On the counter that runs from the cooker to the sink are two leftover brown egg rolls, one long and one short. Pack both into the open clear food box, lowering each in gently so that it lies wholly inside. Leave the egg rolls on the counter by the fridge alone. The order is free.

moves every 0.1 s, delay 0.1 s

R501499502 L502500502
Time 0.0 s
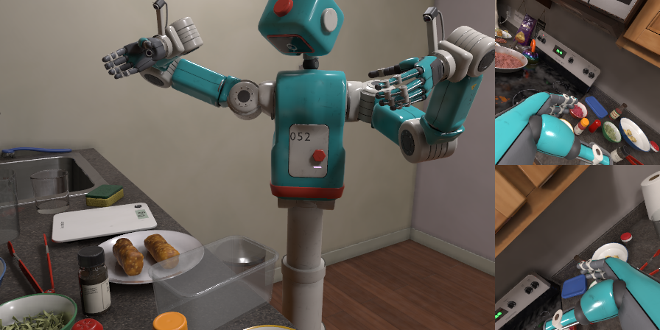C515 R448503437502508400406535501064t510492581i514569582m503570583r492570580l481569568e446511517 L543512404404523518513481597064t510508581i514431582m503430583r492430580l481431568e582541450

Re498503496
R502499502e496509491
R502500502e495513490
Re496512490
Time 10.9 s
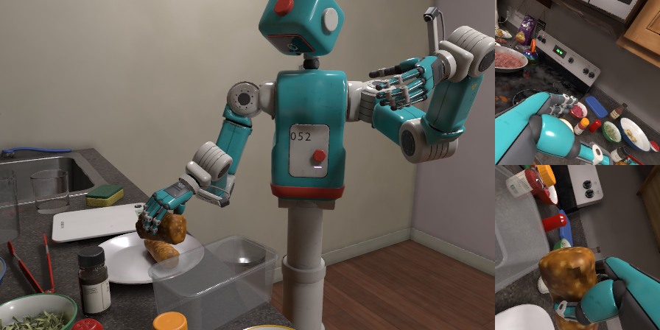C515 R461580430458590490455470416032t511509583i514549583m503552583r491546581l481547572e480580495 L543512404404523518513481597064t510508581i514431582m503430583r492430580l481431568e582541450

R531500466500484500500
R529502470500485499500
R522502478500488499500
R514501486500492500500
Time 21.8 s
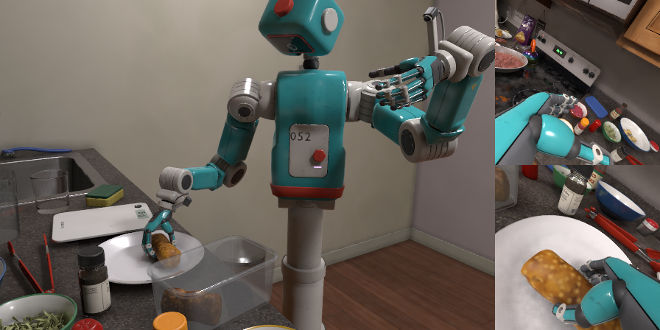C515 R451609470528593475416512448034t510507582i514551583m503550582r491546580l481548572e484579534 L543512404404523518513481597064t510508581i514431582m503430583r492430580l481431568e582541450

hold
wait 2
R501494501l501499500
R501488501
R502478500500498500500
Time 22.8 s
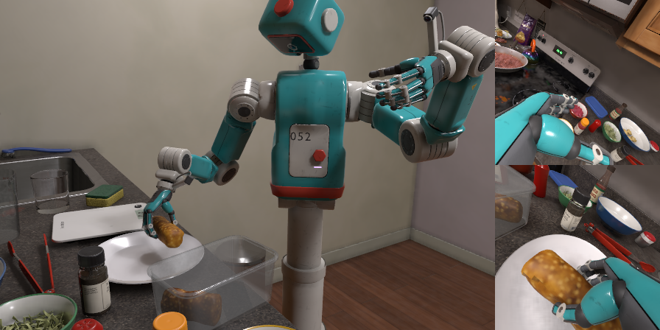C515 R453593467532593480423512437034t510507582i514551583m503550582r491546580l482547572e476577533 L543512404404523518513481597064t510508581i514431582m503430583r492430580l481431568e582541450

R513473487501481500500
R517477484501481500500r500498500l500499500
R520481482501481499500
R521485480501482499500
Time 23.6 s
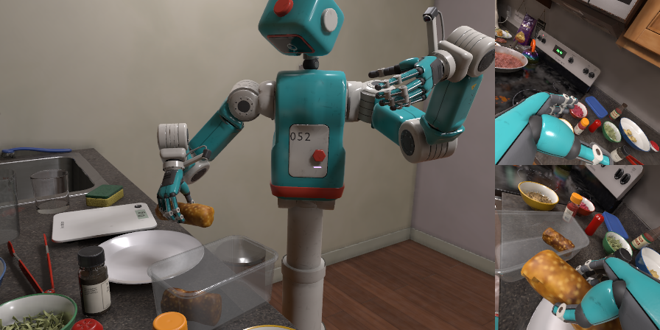C515 R469580451538592503468516407034t510507582i514551583m503550582r491545580l481547572e460571514 L543512404404523518513481597064t510508581i514431582m503430583r492430580l481431568e582541450

R524498478501482500500t500504500i500498500
R524500478501481500500
R524501478501481499500
R525502478501482499500
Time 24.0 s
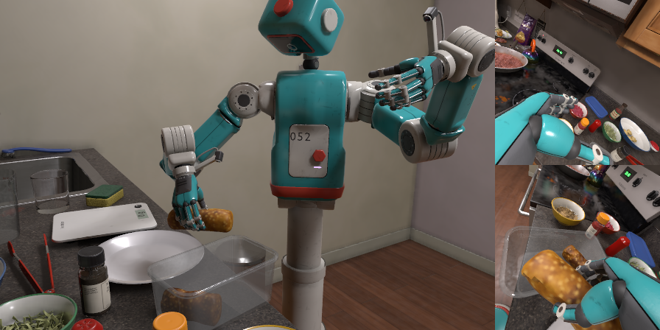C515 R479580442536592515495518402034t510507582i514551583m503550582r491545580l481547572e459569501 L543512404404523518513481597064t510508581i514431582m503430583r492430580l481431568e582541450

R524502478501482500500
R524502479501482500500
R522503481501483499500
R517502486500487499500t500503500
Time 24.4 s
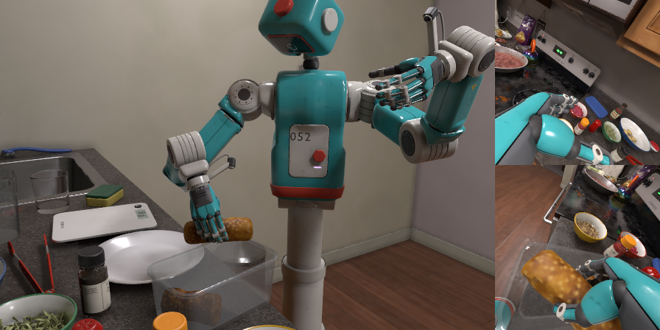C515 R488582432531591526520520404034t510507582i514551583m503550582r491545580l481547572e464568489 L543512404404523518513481597064t510508581i514431582m503430583r492430580l481431568e582541450

R511501491500492500500
R506500497
R502499500500499500500
R500499502
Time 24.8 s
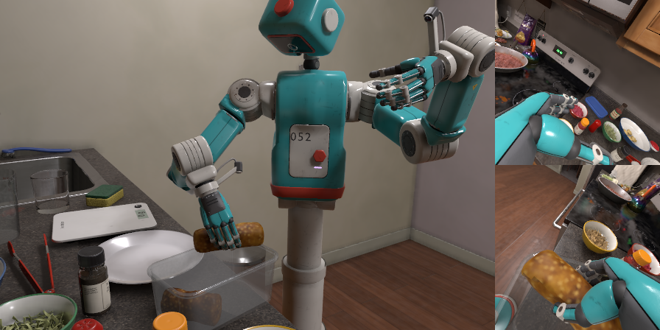C515 R491582430529591528528520406034t511507582i514551583m503550582r491545580l481547572e466567485 L543512404404523518513481597064t510508581i514431582m503430583r492430580l481431568e582541450

Rt499504500
hold
hold
Rm500499500
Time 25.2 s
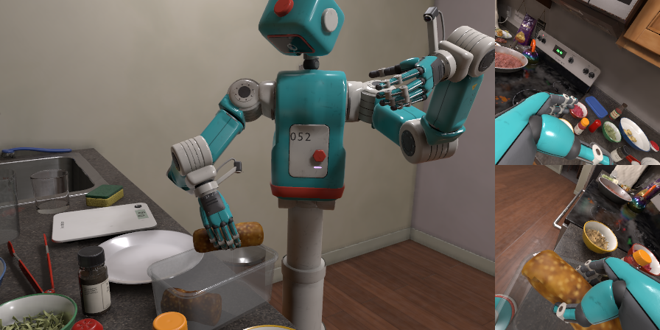C515 R491582430529591528528520406034t510507582i514551583m503550582r491545580l481547572e466567485 L543512404404523518513481597064t510508581i514431582m503430583r492430580l481431568e582541450

hold
Rt500503500l500499500
hold
hold
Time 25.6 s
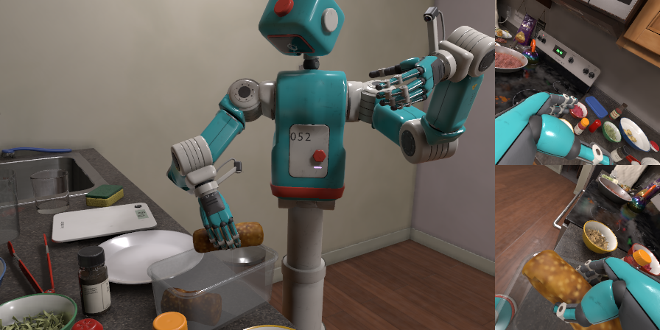C515 R491582430529591528528520406034t511507582i514551583m503550582r491545580l481547572e466567485 L543512404404523518513481597064t510508581i514431582m503430583r492430580l481431568e582541450

hold
Rt499502500
hold
R501500502
R501504501t500504499
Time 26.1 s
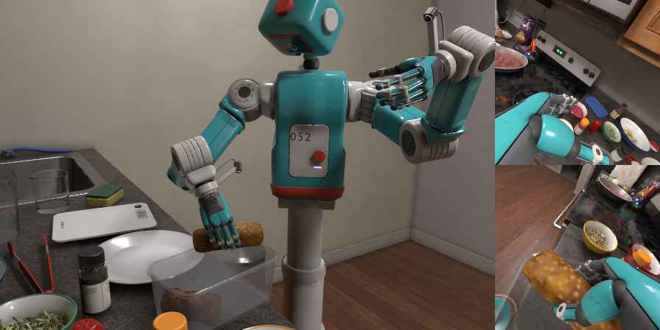C515 R491582430529591528528520406034t510506582i514551583m503550582r491545580l481547572e466567485 L543512404404523518513481597064t510508581i514431582m503430583r492430580l481431568e582541450

R500510501499501501500i500497499
R500519501
R501526501499501502500i500498500
R501530501499502502500
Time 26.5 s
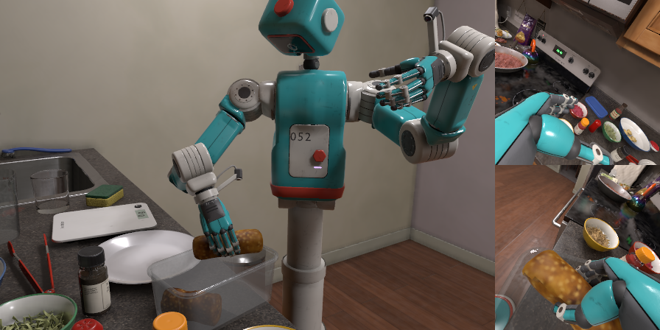C515 R491589429529592527526520406033t511507582i514550582m503549582r491545580l481547572e467569487 L543512404404523518513481597064t510508581i514431582m503430583r492430580l481431568e582541450

R501532502498502502500
R501532502
R500529502t499503500l501498500
R500522501500500500500
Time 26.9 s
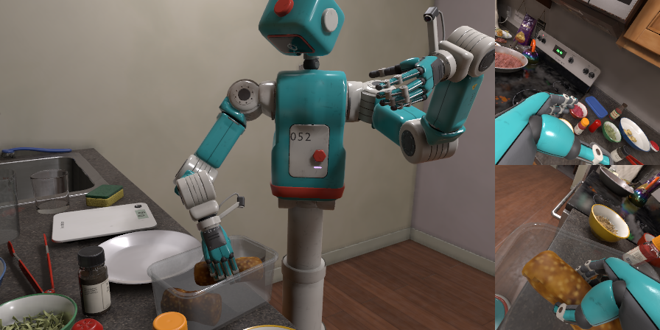C515 R491602429527593525524519405033t511507582i514550583m503549582r491545580l481547572e469573490 L543512404404523518513481597064t510508581i514431582m503430583r492430580l481431568e582541450

R501516501
R501510501l500499500
R501507502
hold
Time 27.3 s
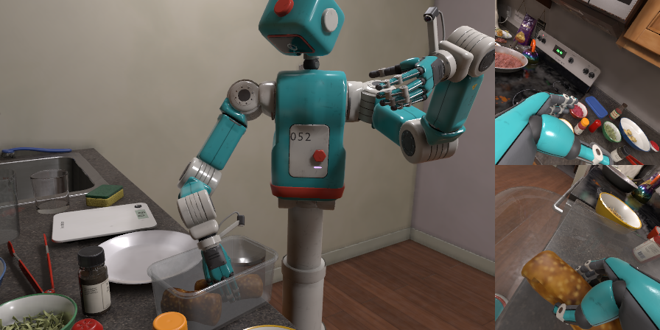C515 R491609429527593525524519405034t510507582i514550583m503549582r491545580l482546572e470574491 L543512404404523518513481597064t510508581i514431582m503430583r492430580l481431568e582541450

hold
hold
R500500501
hold
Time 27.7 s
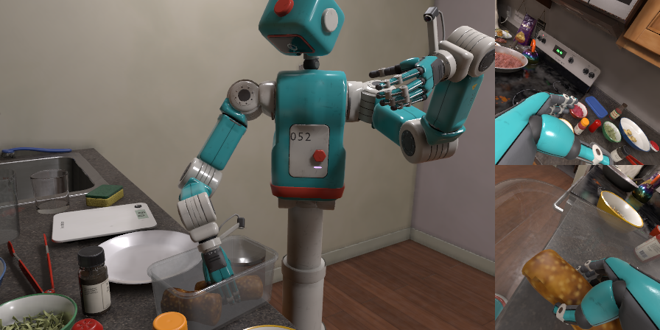C515 R491610429527593525524519405034t510507582i514550583m503549582r491545580l482546572e471574490 L543512404404523518513481597064t510508581i514431582m503430583r492430580l481431568e582541450

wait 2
Rt499502500i500499499m500501500l500501500
Rt499499500i500503500m500505500r500506501l500506501
Rt499495500i500509500m500510500r500513500l500513499
Rt499494500i500511500m500511500r501515500l500515498
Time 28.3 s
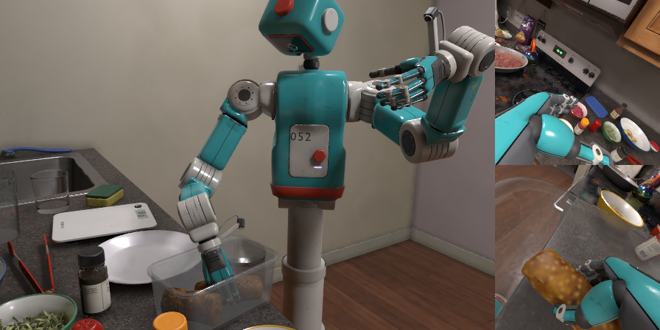C515 R491610429527593525524519405038t510505582i514552583m503552582r491548581l482550573e471574490 L543512404404523518513481597064t510508581i514431582m503430583r492430580l481431568e582541450

Rt500495500m500508500r500515499l500510498
Rt500497500r500513499
Rr500512499l500502499
Rr499510499
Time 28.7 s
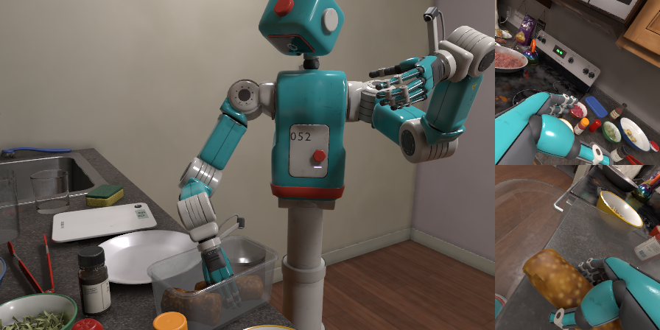C515 R491609429527593525524519405053t510499582i514562583m503562582r492560580l482562571e471574490 L543512404404523518513481597064t510508581i514431582m503430583r492430580l481431568e582541450

Rr499509499
hold
Rr498506500
Rr498504500
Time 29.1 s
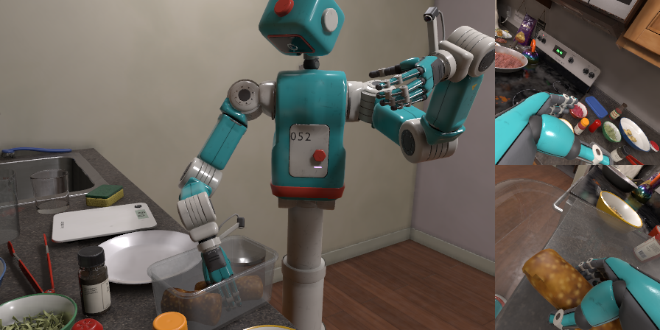C515 R491609429527593525524518405053t510499582i514562583m503562582r493566580l482562571e471574490 L543512404404523518513481597064t510508581i514431582m503430583r492430580l481431568e582541450

hold
R501501502r498502500
R501499502r498501500
R501495501r498500501
R501488501r498499501
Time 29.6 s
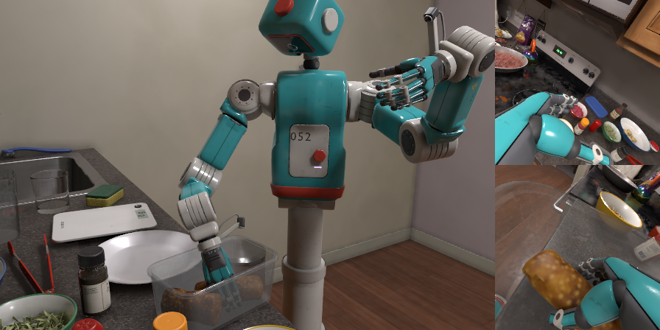C515 R491609429527593525524519405053t510499582i514562583m503562582r491567580l482562571e470574490 L543512404404523518513480597064t510508581i514431582m503430583r492430580l481431568e582541450

R501478500r500497501
R501468499r501496500
R501458497
R502453498
